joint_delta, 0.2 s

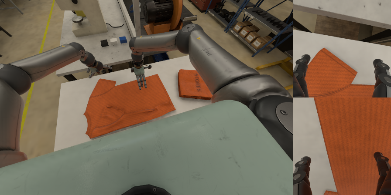R joints 84 12 -114 62 -65 6 -38, 617 -108 76, 1 0 -100, -100 0 -1, 126, tips 0 -76 145, 23 102 129, 0 74 147, -23 103 129. L joints 83 22 -107 60 -49 -11 -136, 751 176 116, 42 -3 -91, 8 -99 7, 126, tips 0 75 145, 23 -103 129, 0 -74 147, -23 -102 130. Torso joints 854. Base. Camera 117 -17 739, 42 -13 -90, -29 -96 0

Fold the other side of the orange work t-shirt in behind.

R500500500499501500500500t500499500i500500500m500501500r500499500 L518503455488499547473500t500501500i500500500m500501500r500500500
